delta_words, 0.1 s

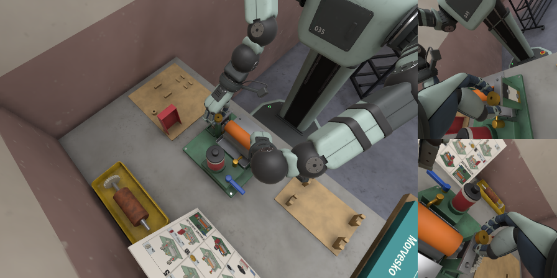R 2 566 343, -1 100 0, -81 -1 -59, 31, tips 13 17 105, 21 61 106, 5 62 105, -8 35 48. L 121 563 219, -1 100 0, -12 0 -99, 31, tips 11 -17 104, 19 -60 105, 6 -62 106, -8 -35 48. Base. Camera 715, -4 90 43, 100 5 0

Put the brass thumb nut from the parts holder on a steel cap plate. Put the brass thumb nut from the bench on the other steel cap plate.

R left 1 away 1 ccw 28 open 6t499496500i499503500m500502500r500499505 L away 1 ccw 29 open 5t501501500i500496500m499497499r500501505 B500500500
